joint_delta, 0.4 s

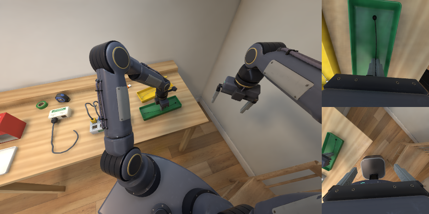R joints -37 25 -12 84 -13 82 29, 445 -79 272, 0 0 -100, 0 -100 0, 110. L joints 7 36 3 104 -33 43 -19, 461 244 20, 0 0 -100, -63 -78 1, 1. Torso joints 454. Camera 38 34 678, 53 27 -81, 46 -89 0

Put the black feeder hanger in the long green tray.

L500501500500500499500519
